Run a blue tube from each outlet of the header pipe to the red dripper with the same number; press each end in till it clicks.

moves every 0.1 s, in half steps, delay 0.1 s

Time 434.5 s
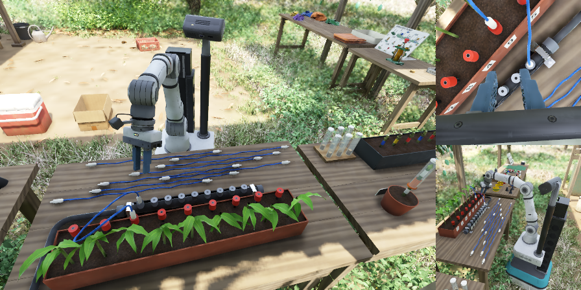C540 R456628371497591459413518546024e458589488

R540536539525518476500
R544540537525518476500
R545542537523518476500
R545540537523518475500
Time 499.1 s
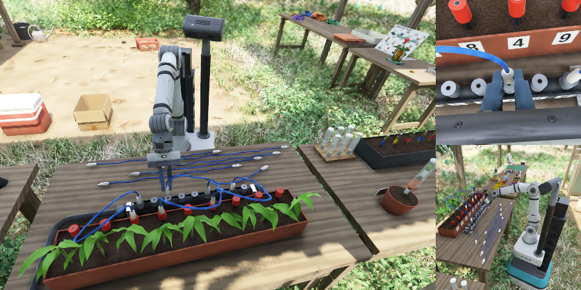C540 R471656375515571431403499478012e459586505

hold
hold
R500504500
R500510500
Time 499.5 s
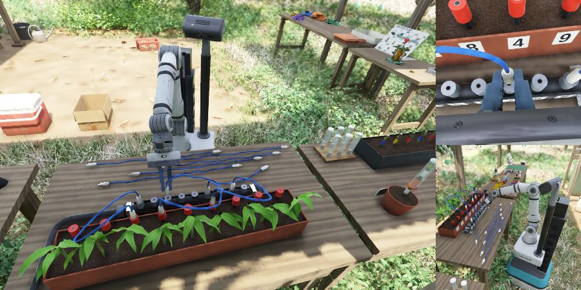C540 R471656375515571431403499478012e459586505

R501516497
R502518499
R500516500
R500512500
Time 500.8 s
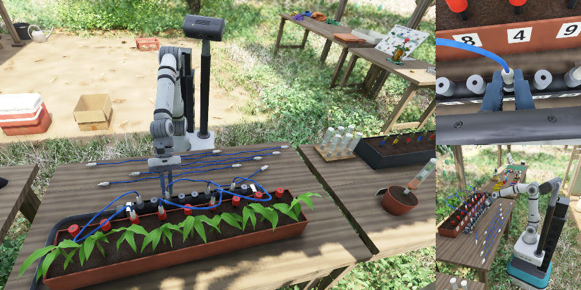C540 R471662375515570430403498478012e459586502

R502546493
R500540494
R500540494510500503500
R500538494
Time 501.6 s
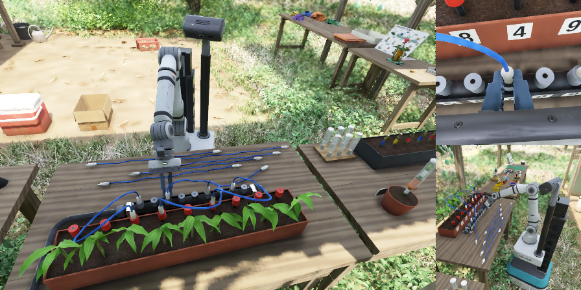C540 R471664375515571431402499478011e459586501

R499488503
hold
hold
R499488503498500501516
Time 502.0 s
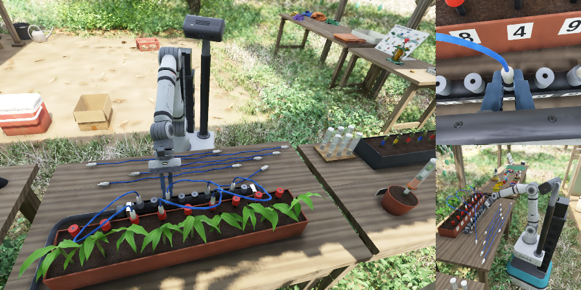C540 R471664375515571431403499478012e459586502

hold
hold
hold
hold
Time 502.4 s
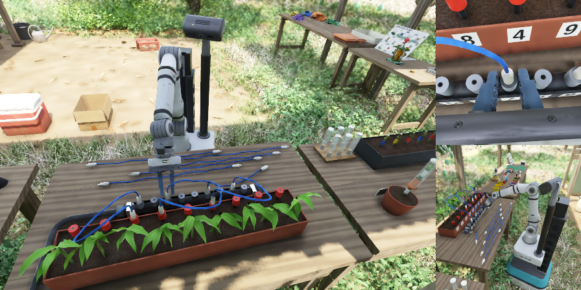C540 R471662375515570431403498478028e459586502

R500502500
hold
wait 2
R498494507
R497486516
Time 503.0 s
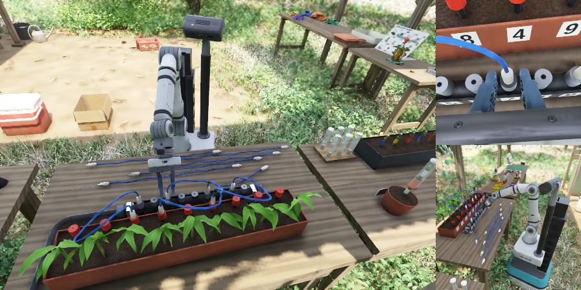C540 R471662375515571431403498478028e459586503

R493474533504504499500
R489470547509506497500
R487466562515510494500
R485468574521512492500
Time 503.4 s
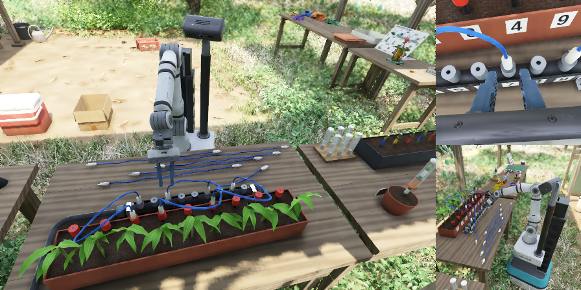C540 R469656385513574435402502482028e458585513

R490470576526516488500
R499476573529518487500
R519484563532518488500
R541488553532518488500
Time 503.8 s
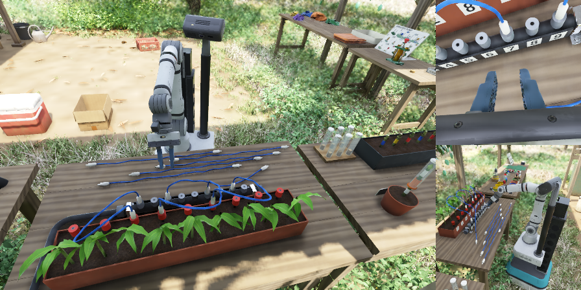C540 R469651400513585449401513496028e458586523

R562492541532520488500
R577496535531520486500
R584496531531518486500
R588496529531518486500
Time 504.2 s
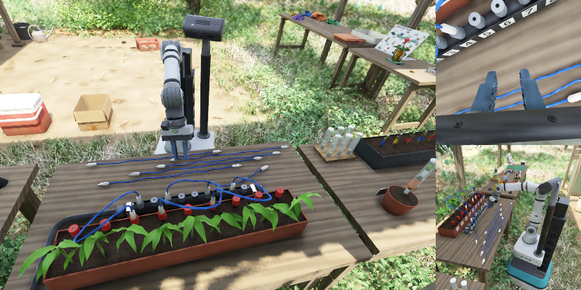C540 R482649408515593465403520512028e457585521

R590496529531518486500
R588496529531518486500
R587496528531518486500
R588500525531518484495
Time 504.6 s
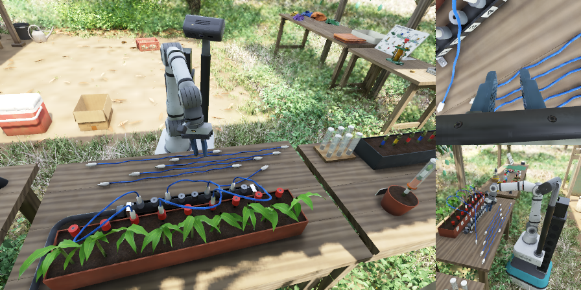C540 R503648415520597487409524533028e460585511

R587506523531518484500
R588510519531518486500
R588518514531518486500
R588522512531518486500
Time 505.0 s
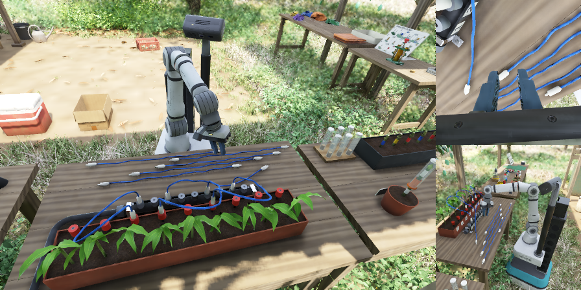C540 R522651419529595506417522551023e465587500

R588522512531518484500
R588524512531518484500
R588524512531520486500
R587522510531518486500
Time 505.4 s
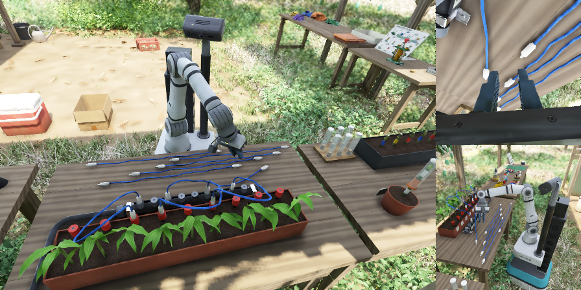C540 R541656422540589522427516567023e472590490

R584524509529518487500
R580526509529518487500
R567532507527516488500
R551540505523516487500
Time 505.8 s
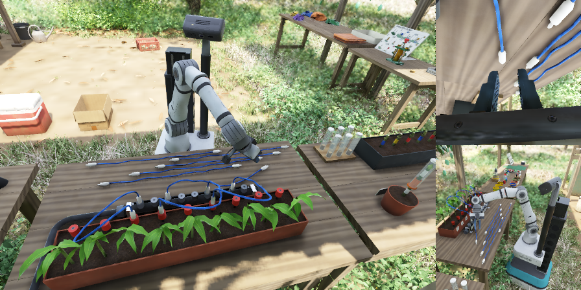C540 R557661424550580534436507577023e478593483

R531544503517512489500
R516542503512508493500
R504534500509506497500
R501522502506504498500
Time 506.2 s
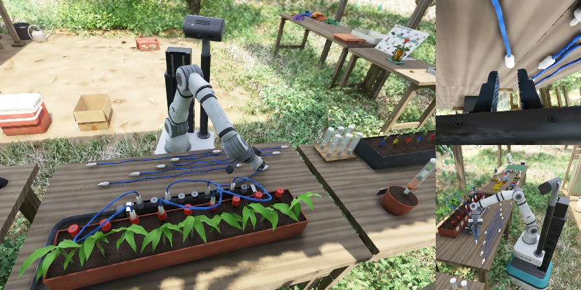C540 R563671425558571539444500583023e482597477

R500510500
hold
hold
hold
R509504507
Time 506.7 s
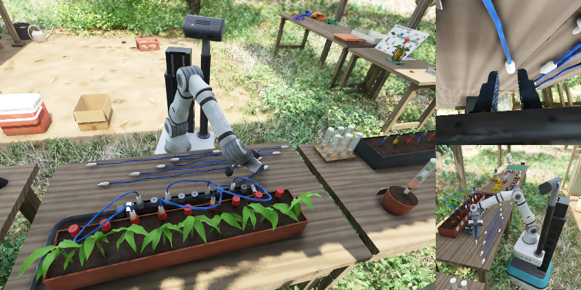C540 R563672425559571539444500583023e482597476

R519510516500498500500
R527516522
R530520523500498500500
R524522519
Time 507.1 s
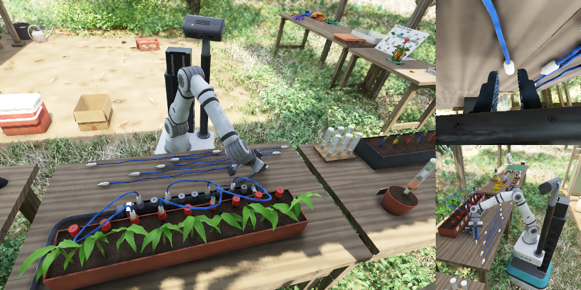C540 R567675428558571540443500582023e485597476

R514522510
R506516504
R503512503
hold
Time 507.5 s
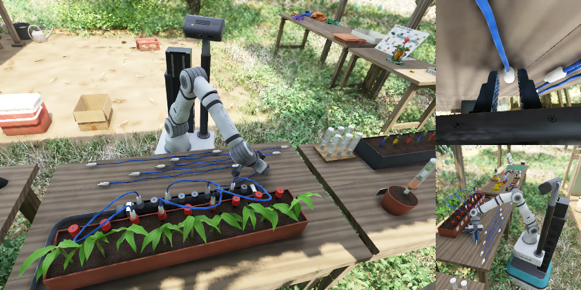C540 R570679430558571540443500582023e486598476

hold
R501502502500500500477
hold
hold
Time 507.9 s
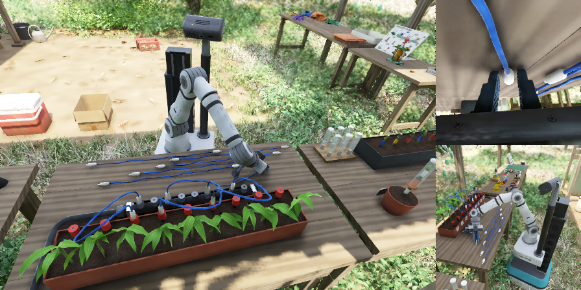C540 R570679431558571540443500582014e486598476

hold
hold
hold
R502494499
R499484498
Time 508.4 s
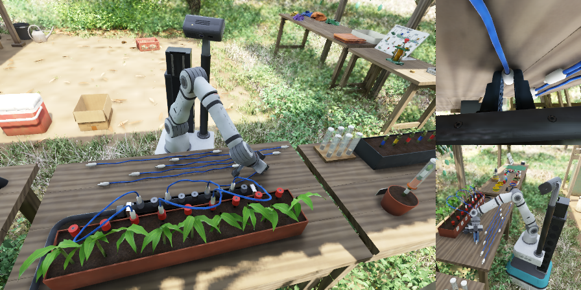C540 R570679430558571540443500582013e486598476

R495468498498498501500
R487454494496498501500
R476442487495498504500
R465434481491496505500
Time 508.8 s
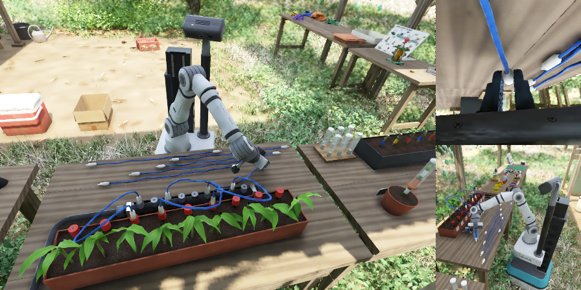C540 R567669429557573539442501582013e484596479

R452428475488494509500
R442426470485494512500
R436426466483492513500
R434428465481492511500
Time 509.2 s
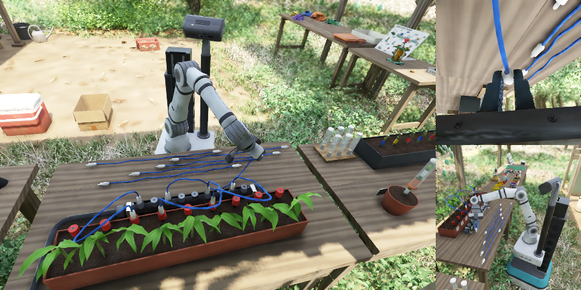C540 R557655424550579534439505579013e480594482

R430428462481492513500
R429428462481492513500
R430430462483492513500
R431428464481492513500
